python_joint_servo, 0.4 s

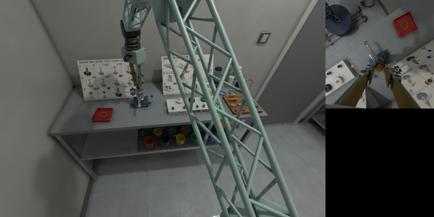R joints -18 46 78 0 56 -120, 897 283 189, 0 0 -100, 66 75 0, 35. Torso joints 143. Camera 62 201 737, 72 -8 -69, -10 -99 0
arm.servo_j([-0.316, 0.798, 1.363, -0.001, 0.980, -2.102])
arm.gripper.move(0.035)
torso.move(0.143)

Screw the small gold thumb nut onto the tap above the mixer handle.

arm.servo_j([-0.316, 0.798, 1.364, -0.001, 0.979, -2.754])
